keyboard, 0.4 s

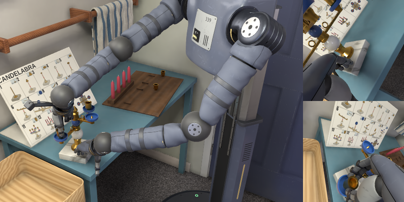R -314 700 997, -1 100 -1, -32 1 95, 19, tips 14 30 124, 24 64 125, 6 62 125, -10 43 56, -22 42 51. L -212 846 1001, -16 98 8, 52 16 -84, 96, tips 15 12 123, 21 -106 124, 4 -107 125, -13 -107 122, -28 -104 102. Base. Camera 882, 1 49 87, 100 -3 0

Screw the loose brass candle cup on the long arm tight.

R> r1 e2 x15 L> x1
